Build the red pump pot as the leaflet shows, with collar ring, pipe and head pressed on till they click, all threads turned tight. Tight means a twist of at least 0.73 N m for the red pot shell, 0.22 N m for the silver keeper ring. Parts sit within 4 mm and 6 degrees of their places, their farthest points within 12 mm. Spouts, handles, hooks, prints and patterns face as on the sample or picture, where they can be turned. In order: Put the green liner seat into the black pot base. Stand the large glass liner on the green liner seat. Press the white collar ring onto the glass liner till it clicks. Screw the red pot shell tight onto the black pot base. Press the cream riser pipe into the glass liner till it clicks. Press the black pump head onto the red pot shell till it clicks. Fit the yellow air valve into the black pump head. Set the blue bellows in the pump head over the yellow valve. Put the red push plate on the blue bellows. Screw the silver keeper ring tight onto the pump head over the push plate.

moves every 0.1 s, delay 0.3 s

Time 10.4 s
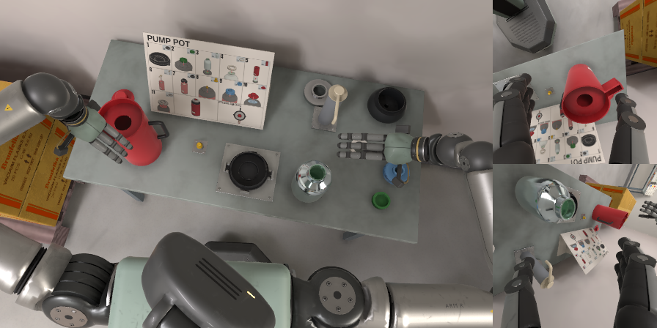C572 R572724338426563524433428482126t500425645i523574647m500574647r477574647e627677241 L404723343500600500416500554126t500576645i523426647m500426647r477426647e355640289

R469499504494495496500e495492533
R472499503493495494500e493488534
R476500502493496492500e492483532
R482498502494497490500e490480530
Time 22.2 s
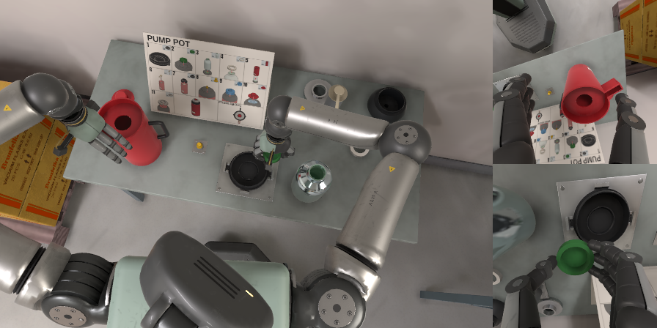C572 R518774350498600500402498519054t500464645i523528646m500536647r477528646e580673320 L403723343500600500416500554126t500576645i523426647m500426647r477426647e355640288

R487514495
R495511497
hold
R501501499
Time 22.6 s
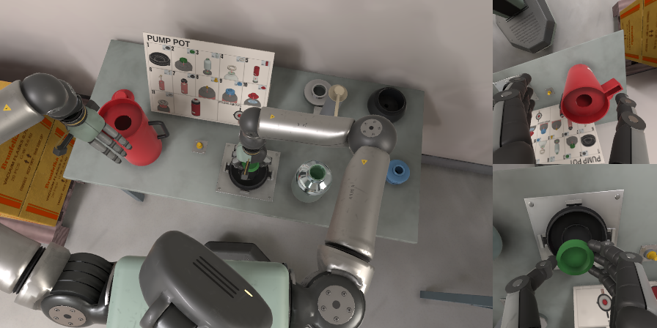C572 R502783345498600500402498519054t500464645i523528646m500536647r477528646e567679326 L403723343500600500416500554126t500576645i523426647m500426647r477426647e355640288

hold
hold
hold
hold
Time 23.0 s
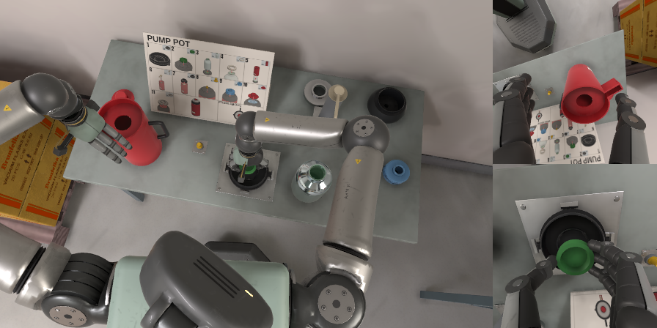C572 R501786344498600500402498519054t500464645i523528646m500536647r477528646e566681326 L403723343500600500416500554126t500576645i523426647m500426647r477426647e355640288

R502499499
R503499499
hold
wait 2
R500503498
